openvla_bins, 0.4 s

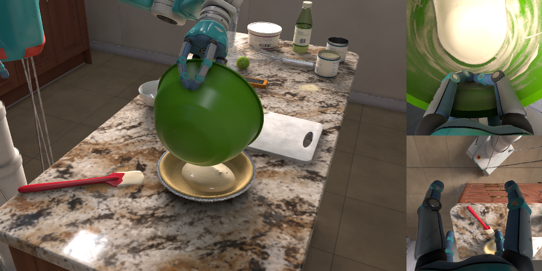R -480 -116 828, -3 84 55, 93 -18 33, 126, tips 0 -73 123, 72 0 123, 0 72 123, -72 0 123. L -19 -91 745, -28 90 -32, 85 39 35, 1, tips 0 8 119, 9 0 121, 0 -7 122, -8 0 122. Camera 598, 3 -84 -54

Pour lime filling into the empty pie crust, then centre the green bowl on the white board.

128 128 128 128 128 128 255 128 128 128 128 128 128 128 128 128 128 128 128 128 121 127 101 121 136 0 128 129 129 128 128 127 128 128 128 128 127 127
